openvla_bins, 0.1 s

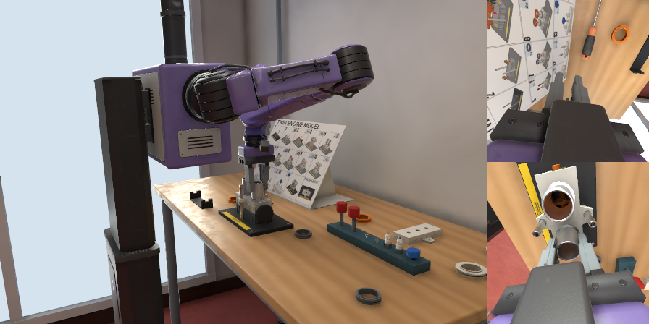R 41 72 1183, 4 98 18, 90 -12 41, 35. L 77 -112 1520, 4 98 19, -91 12 -39, 18. Base. Camera 416, -4 -98 -19

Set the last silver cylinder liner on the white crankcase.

128 128 128 128 128 128 1 128 128 128 128 128 128 48 128 128 128
